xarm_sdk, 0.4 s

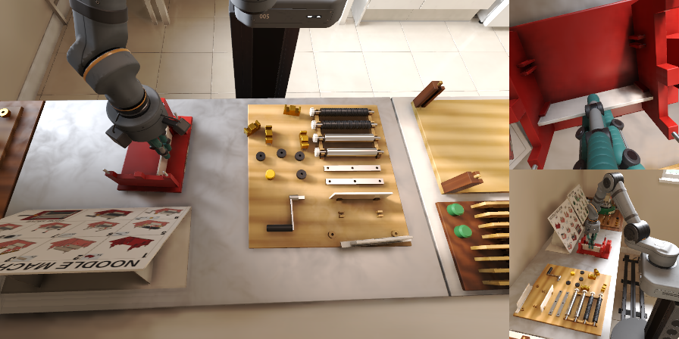R 474 -294 55, -1 -3 -100, -90 -45 2, 10. Base. Camera 765 -77 632, -37 3 -93, 3 100 2
arm.set_servo_cartesian([473.7, -294.0, 55.3, 179.1, -1.2, -63.5])
arm.set_gripper_position(69)
base.move(0.0, 0.0, 0.0)

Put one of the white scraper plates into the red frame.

arm.set_servo_cartesian([473.5, -294.0, 53.3, 179.1, -1.3, -63.5])
arm.set_gripper_position(136)
